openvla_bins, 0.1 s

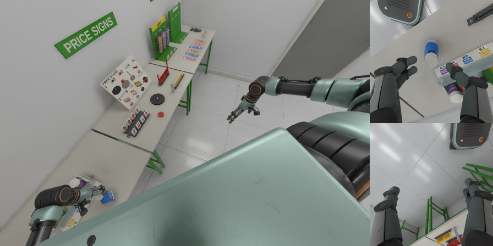R 334 -44 749, 0 52 86, -91 36 -22, 126, tips 0 -75 146, 12 74 147, -12 74 147. L -467 386 643, 0 51 86, -81 51 -30, 57, tips 0 38 146, 12 -36 147, -12 -37 146. Base. Camera 911, 0 -51 -86

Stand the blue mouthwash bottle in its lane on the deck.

128 128 128 128 128 128 255 128 128 128 128 128 128 128 128 128 128 133 137 128 128 128 114 128 127 128 128 130 128 128 130 128 128 128 128
